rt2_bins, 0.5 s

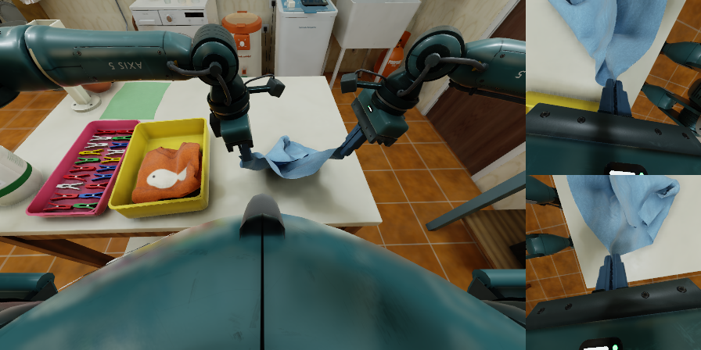R 407 -191 1022, 0 27 -96, 100 5 1, 2. L 393 35 1019, 0 -14 -99, -99 -14 2, 2. Base. Head 0 55. Camera 102 0 1354, 57 0 -82, 0 -100 0

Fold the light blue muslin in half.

0 118 131 200 116 129 123 255 122 139 200 123 125 109 255 128 128 128 128 128
